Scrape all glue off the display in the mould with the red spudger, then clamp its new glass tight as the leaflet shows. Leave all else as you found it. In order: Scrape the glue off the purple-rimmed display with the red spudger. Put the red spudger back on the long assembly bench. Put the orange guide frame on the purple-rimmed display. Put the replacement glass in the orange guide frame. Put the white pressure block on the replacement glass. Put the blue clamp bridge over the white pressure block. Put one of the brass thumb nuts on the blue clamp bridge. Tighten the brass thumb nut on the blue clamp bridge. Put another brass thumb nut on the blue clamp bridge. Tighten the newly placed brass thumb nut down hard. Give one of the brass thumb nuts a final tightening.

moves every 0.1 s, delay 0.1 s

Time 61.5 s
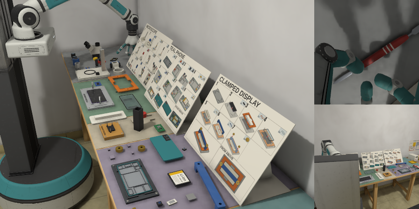C527 R456679782500600501499501400023t500480632i614463628m512516632r488516633l388464629e391560728

R499468499499498500500l500500501
R499481499l500500501
R499494499500500500500
hold
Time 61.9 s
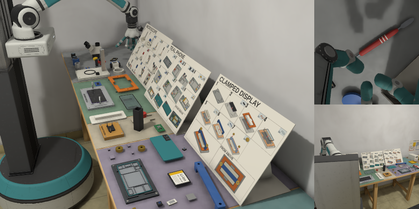C527 R455669782500600500501500400023t500480632i613463629m512516632r488516633l387464629e389553726

Rl499500499
R498497498t500498500m501502500r499501500
R491490494501500499500t500495500m503505500r497504500l498499498
R483481489502501498500
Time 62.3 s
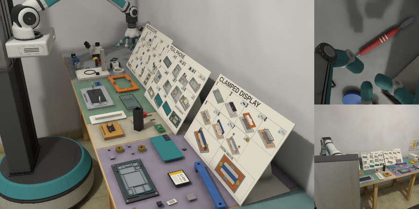C527 R455668781500600500501500400025t500479632i613463629m512516632r488516633l389464631e389552726

R474469484503502497500
R467462479503503496500
R465460474503504496500
R467461470504504496500
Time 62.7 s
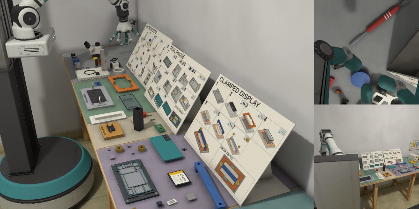C527 R443655774506600505497505400033t500475632i613463629m515520632r486520633l387463629e379534719

R474466464504506496500
R481473458504509496500
R488480451504512496500
R494485445504514496500
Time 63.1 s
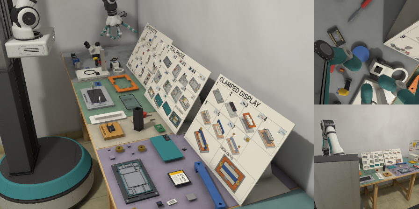C527 R433641757514598511487512402033t500475632i613463629m515520632r486520633l387463629e364515704

R499490441505516495500
R502494439505517494500
R504496438504518494500
R505497438504519494500
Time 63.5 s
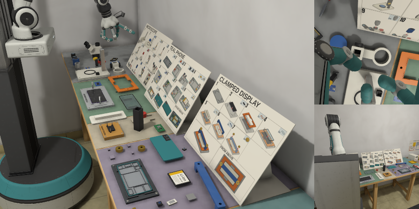C527 R434637731525596514464522409033t500475632i613463629m515520632r486520633l387463629e354507689

R505502440504520494500
R507508443504520493500
R509516446504519492500
R511523448504519491500
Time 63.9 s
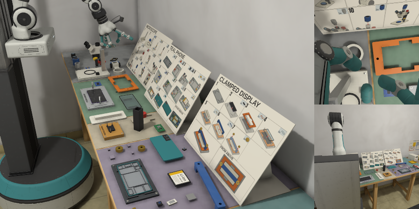C527 R437639705538592512442534426033t500475632i613463629m515520632r486520633l387463629e349505681

R513530450504519490500
R515536452504518490500
R515538454504517490500
R513536459504515490500
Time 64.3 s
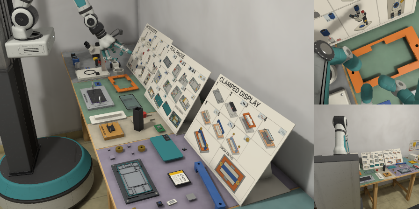C527 R444653685553585505429547448033t500475632i613463629m515520632r486520633l387463629e361509678

R510528469503511492500
R507520479501508495500
R503510490500504497500
R500503497
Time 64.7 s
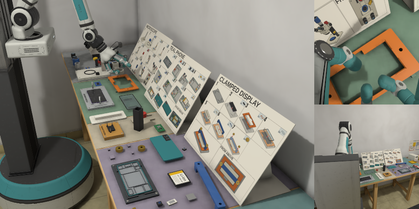C527 R448664672561579499427556461033t500475632i613463629m515520632r486520633l387463629e378517673

hold
hold
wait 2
R505503500500501506500
R510507499500501512500
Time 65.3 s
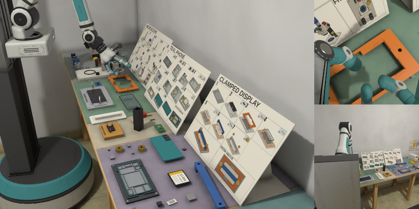C527 R448665672562579499427556461033t500475632i613463629m515520632r486520633l387463629e379518673

R515511499501500517500
R517514499501500521500
R519514499501500523500
R519514499501500523500
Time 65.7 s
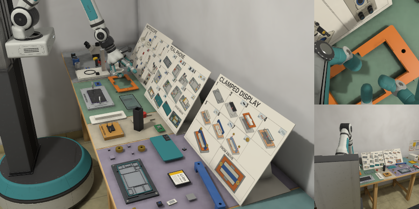C527 R454670672540592499415537462033t500475632i613463629m515520632r486520633l387463629e383522673

R518514499500500522500
R517514499500500520500
R511515500501500514500
R505517499501500508500
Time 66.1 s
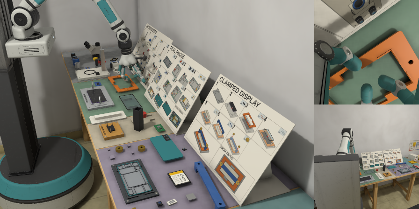C527 R462677672508600499408507462033t500475632i613463629m515520632r486520633l387463629e395533673

R501517499
R500516500500500501500
R499510500
hold
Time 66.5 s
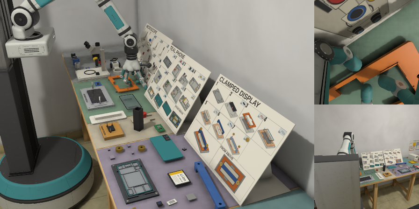C527 R463685672500600500408500462033t500475632i613463629m515520632r486520633l387463629e401541673

hold
hold
Rt500503500m498497500r502497500
Rt500505500m497496500r503496500
Rr503496500
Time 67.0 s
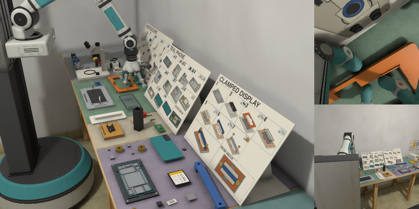C527 R463686672500600500408500462032t500476632i613463629m514520632r486520633l387463629e401542673

Rt500504500m497496500
Rt500504500m497496500r500500499
Rt500504500m497496500
Rt500502498i499501501m499498498r502497498l501500501
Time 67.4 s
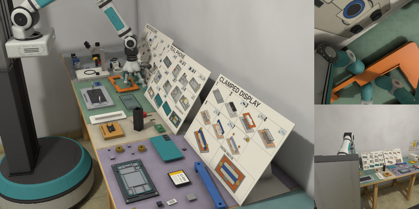C527 R463686672500600500408500462023t500481633i613463629m511516633r488516633l387463629e402542673

Rt500508493i495502504m495492493r506491494l503501503
Rt500514487i494502505m492487488r510487490l506502506
Rt500516487i494502505m491487488r509487489l507503507
R500497499i494502505m492487489r508487490l507503506
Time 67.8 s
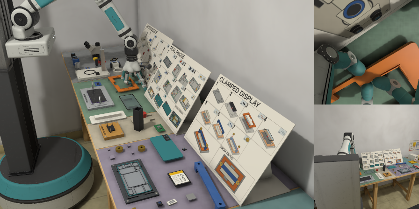C527 R463686672500600500408500462017t500483631i609465633m509514631r491514631l391464632e402542673

R500493499i494502505m493487490r506488491l507502506
R499489500i494502504
R499488500i494502504m494487490l503501502
R499484500i493502504m495487491r506487491
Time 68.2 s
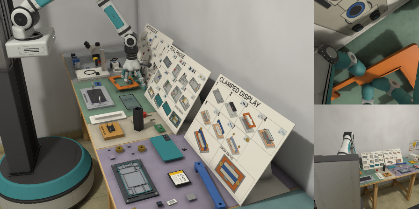C527 R463683672500600500408500462016t500484631i601467638m508514631r492514631l399467639e400540673

R499477499i493502504l502501501
R499475499i493502504r505487491l503501502
R499477500i494502503m495486490l504501502
R500484500i495502503l504501502
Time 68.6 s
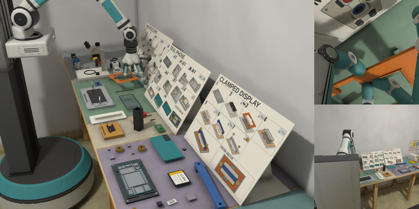C527 R463674672500600500408500462016t500484631i594470643m508514631r492514631l402468641e396535673

R499493499
R499498499i498501501m495486490l504501502
hold
Rm496486490r504486490l504501502
R497497495
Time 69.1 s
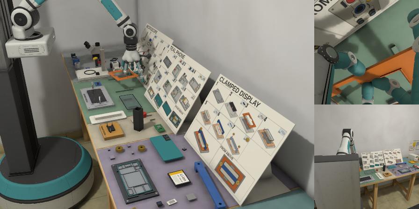C527 R463671672500600500408500462016t500483631i589471645m509514631r492514631l407470644e395533673

R491494488501500501500
R485491478502500502500l502501501
R479490469502500503500
R476491464502500504500
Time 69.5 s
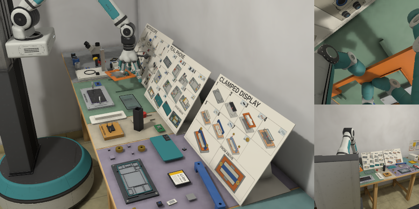C527 R458668665498600502408499462016t500483631i589471645m509514631r492514631l410470645e392530670

R474495463503501504500
R473498462503501503500m497485490r503486490
R473499461503501503500
R473499461503501503500
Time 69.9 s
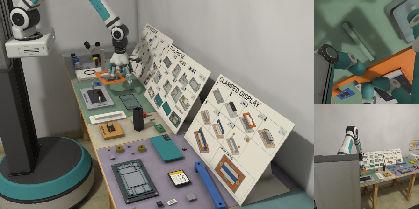C527 R447667649493600506407496463016t500483631i589471645m509513631r492514631l410471645e388527661

R473501461503501503500
R475503463504502503500
R478505468503502502500
R484507477502501502500
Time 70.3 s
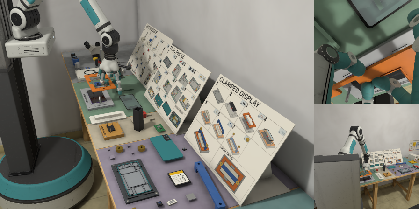C527 R436668632490599513407495465016t500483631i589471645m509513631r492514631l410471645e384526651

R491511489
R497510496
Rm497486491r502485490
hold
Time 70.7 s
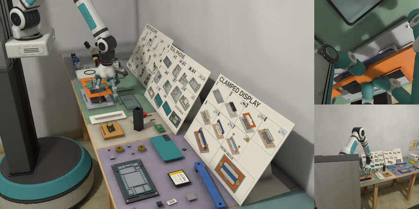C527 R433672627488598514407494465016t500483631i589471645m510513631r492514631l410471645e385529646

R498499501
hold
R499501501499501500500
R499504501498501499500
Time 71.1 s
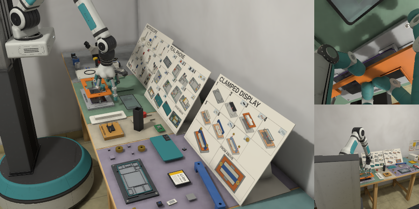C527 R433672627488598513406494465016t500483631i589471645m510513631r492513631l410471645e385529646

R498506501498501499500
R498505501m498485490r501485490
R499505500499500500500
R499505500
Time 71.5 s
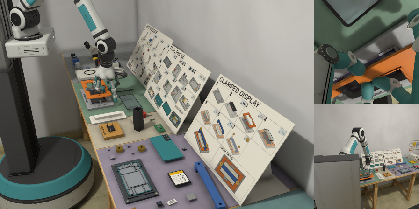C527 R432675627489599511406494466016t500483631i589471645m510513631r492513631l410471645e386530646

R499504500
hold
hold
hold
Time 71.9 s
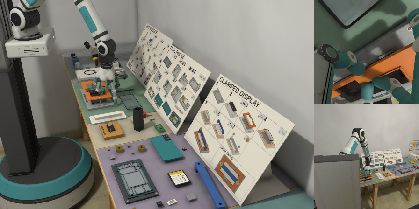C527 R432677627489599511406493466016t500483631i589471645m510513631r492513631l410471645e387531646

Rm498486491r500486491
hold
R499498501
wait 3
Ri512496492r500488493
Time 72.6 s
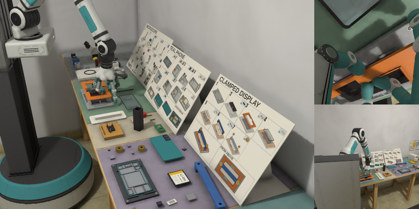C527 R432676627489599511406494466016t500483631i589471645m510513631r492513631l410471645e386531646

Ri514495491
Ri515495491
Ri514495490
Ri510497492
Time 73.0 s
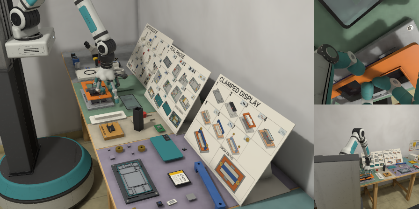C527 R432676627489599511406494466016t500483631i604466636m510513631r492513631l410471645e386531646

hold
hold
hold
hold
R499506501
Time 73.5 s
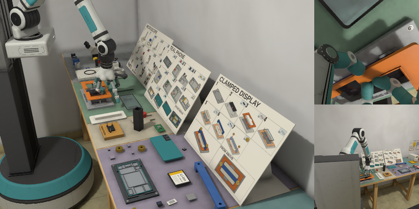C527 R432676627489599511406493466016t500483631i612464629m510513631r492513631l410471645e386531646

R499513501500501499500
R499516501500501498500
R498514501
R498508501
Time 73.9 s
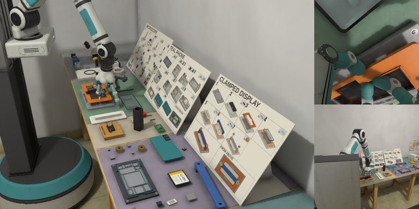C527 R432681628491599511406495467016t500483631i612464629m510513631r492513631l410471645e388533645

hold
hold
Rt500512491m498490494r500491495
Rt500504497m499496498r500497498
Rt500499500m500500501r499500500
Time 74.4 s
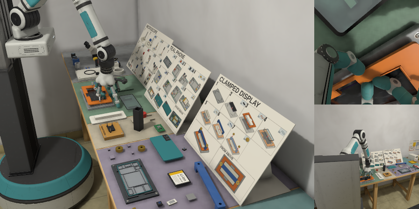C527 R432683628491599511406495467016t500483632i612464629m510512631r492513630l410471645e389535644

R499500501m500501500
Rm501501500r499501500
Rt500500499
Rt500498499m503502500r498502500
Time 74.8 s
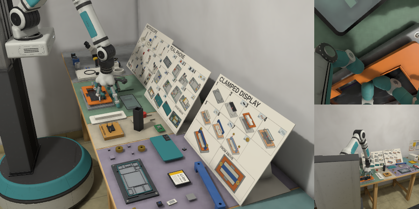C527 R432683628491599511406495467019t500480632i612464629m510514631r491514631l410471645e389535644

Rt500494500m505506501r495505501l492498496
Rt500494501m505507502r494505501l487496492
Rt500497501m505508503r496504501l486495491
R499499500i500500501m504507503r498502501l487496491
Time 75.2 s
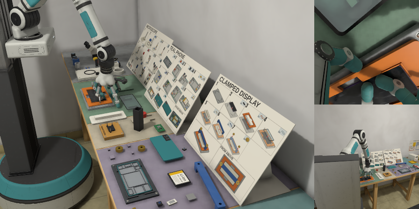C527 R432683628491599511406495467029t500475632i612464629m513517630r487518631l404469642e389535644

R499493500l489496492
R499486500i501500500m503505503l492497493
R499476500m499500501
R499469500m498497500l497499497
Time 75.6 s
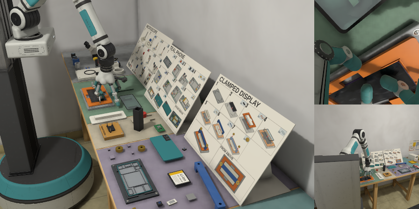C527 R432680628491599511406495467036t500475632i613464629m517523633r486520632l390464631e388533645

R499468500l498499498
R500473500
R500485500500500500500l496499496
R499495500
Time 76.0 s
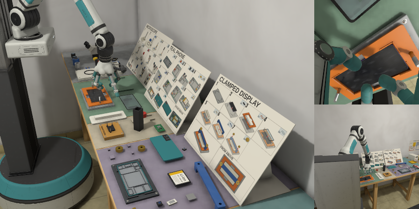C527 R432668628491599511406495467034t500475632i613464629m515521633r486520632l390464632e381525648

R499499500
hold
hold
Rt500492507m504506506r495506507
Rt500476514m516522515r483522516
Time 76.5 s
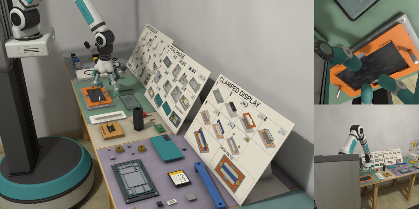C527 R432667628491599511406495467034t500475633i613464629m515521633r486520633l389464631e381524648

Rt500452515m527537515r472538515
Rt500447507m532544507r468544507
Rt500460500m522530500r478530500
Rt500480497m513518497r487518497
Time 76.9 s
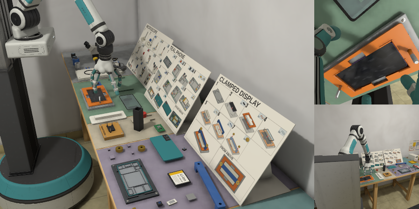C527 R432667628491599511406495467137t500423649i613464629m545561650r455561650l389464631e381524648

hold
hold
hold
hold
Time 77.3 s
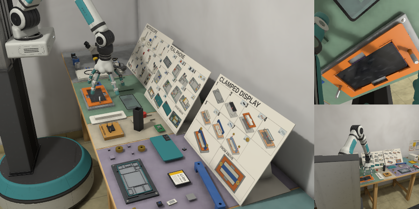C527 R432667628491599511406495467158t500410647i613464629m553573647r447572647l389464631e381524648

R503494499498500496500t500505500m499499500r501499500l498499498
R508488497495500491500t500508500m497496500r503496500
R512483495493500486500t500510500m495493500r505493500
R516480493491500483500t500510500m494492500r506492500
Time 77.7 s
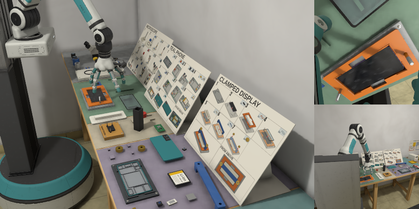C527 R435663627501600506406502467154t500417647i613464629m551570647r449570647l389464631e378522650

R518480491489500481500t500508500m494492499r506492499
R519483491488500480500t500506500m494492499r506492499
R520489492488500480500t500504499m494492499r506492499
R520495492488500481500t500505500m494492500r506492500
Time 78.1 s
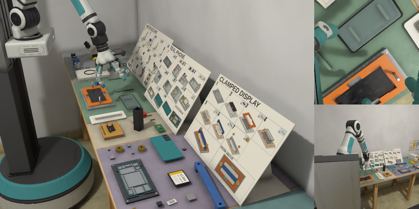C527 R445655622530595490410524465130t500427647i613464629m543559647r457559647l388463630e370515654

R519500492489500481500t500506500m494491500r507491500
R516502493490499482500t500507500m494491500r503496500
R512502495493499486500t500508500m497496500r503496500
R508502496496500490500t500508500m497497500r503496500
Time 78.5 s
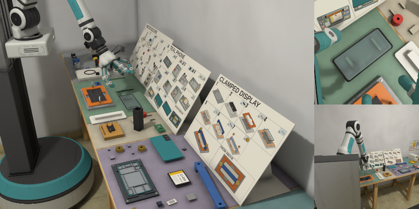C527 R453655619554581476419542459110t500434647i613464629m536549646r463551646l388463630e372516655

R503501498t500499500i499500500m498497500r502497500l499500499
R500500499t500511500i497500502m491487499r509488499l501501501
Rt500499500i500499500m500499500r501499500l499500499
Rt500502500
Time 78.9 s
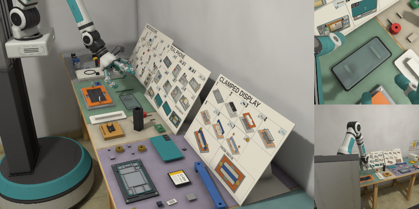C527 R456655618559577474422546458093t500442647i611464630m531542646r468543646l390464632e374518654

R499500500t500500499m503505501r498503501l496499496
R501505499502499505500t500501500m502503500r498502500
R504510498505499511500r499501500
R507516496507500516500
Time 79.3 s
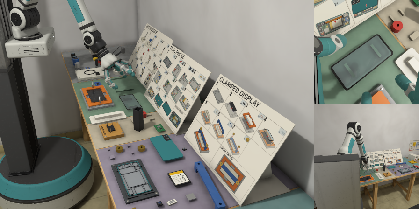C527 R456657618554581477419542459099t500442646i613463629m534546647r466546647l390464632e375518653

R508520495509500520500
R509521495510500521500
R510521496510500521500
R509521495509500521500
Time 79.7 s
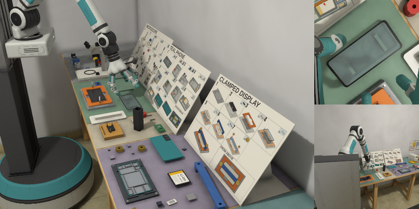C527 R459667616528595488410522463100t500442647i613463629m534547647r466547647l390464632e383526650

R507521496508500520500
R504520497506500514500
R502519499504500508500
R500518500
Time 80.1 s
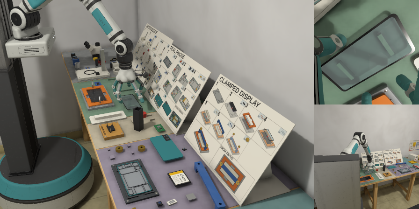C527 R462677615502600499407502464100t500442647i613463629m534547647r466547647l390464632e394540645

R500517500
R500510500500500500500
hold
hold
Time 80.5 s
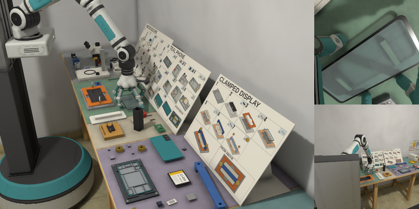C527 R462683615500600500407500464100t500442647i613463629m534547647r466547647l390464632e398546643

hold
Rt500502500m499499500r501499500l498499497
Rt500505500m497496500r503496500
hold
Rt500505500m497496500r503496500
Rt500505500m497496500r503496500
